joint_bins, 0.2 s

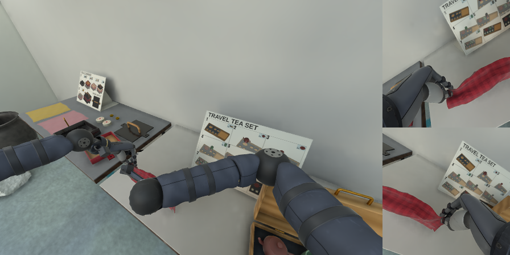R joints 77 -3 -94 108 45 -115 138, 416 92 149, 11 13 -98, 85 -53 3, 0, tips 16 41 125, 24 51 126, 6 51 124, -10 43 56, -22 42 51. L joints 88 70 -100 103 97 -40 -1, 533 278 150, -7 -16 -98, -85 52 -3, 0, tips 17 -38 126, 25 -50 126, 3 -45 124, -10 -43 56, -22 -42 51. Torso joints 709. Base. Camera 138 5 637, 81 4 -59, 5 -100 0

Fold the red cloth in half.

129 123 129 118 127 131 124 1 128 128 128 128 128 128 128 128 128 128 128 128 128 128 128 129 128 127 136 119 129 140 0 128 128 128 128 128 128 128 128 128 128 128 128 128 128 128 128 128 128 128
